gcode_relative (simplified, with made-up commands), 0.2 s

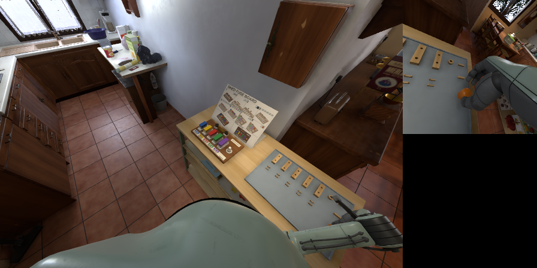R 382 -532 918, 0 1 -100, 54 -84 -1, 47, tips 19 23 148, 31 89 150, 8 89 150, -14 49 80. Base. Camera 103 24 1614, 62 21 -76, 32 -95 0

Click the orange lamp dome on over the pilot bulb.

G91 G1 X-6.7 Y-14.1 Z-9.8 A0.0 B0.0 C0.0 S46.7
